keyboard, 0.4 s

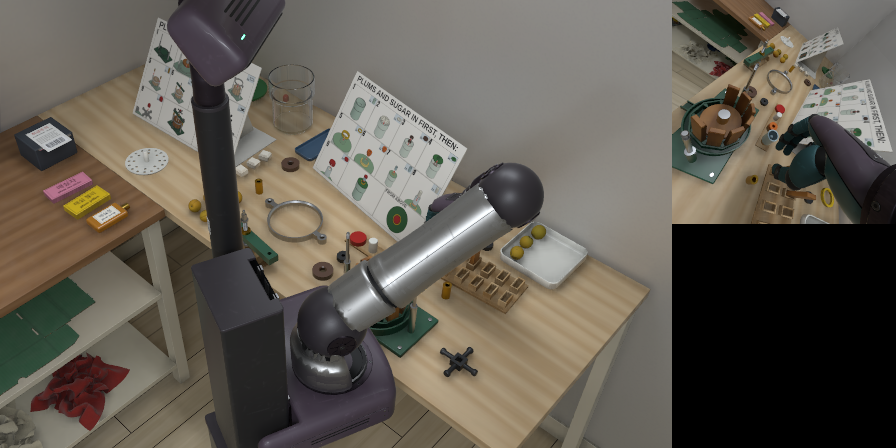R 247 1198 1237, 1 100 -4, -70 3 71, 20, tips 15 29 124, 23 64 125, 6 64 125, -10 40 66, -22 39 59. Base. Camera 1391, 1 68 73, 100 -1 0

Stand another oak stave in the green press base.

> d64 f22 w57 i2 q4
